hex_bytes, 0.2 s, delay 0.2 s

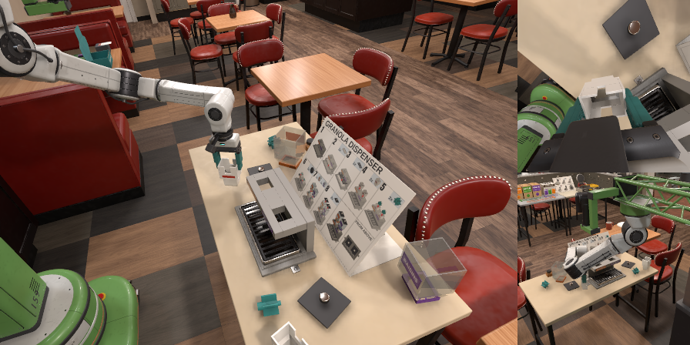R -164 657 857, 0 100 0, 98 0 -20, 69. Base. Camera 1549, -6 63 77, 100 9 0

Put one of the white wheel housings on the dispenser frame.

76693A5BA7FC8049E15E0800800800
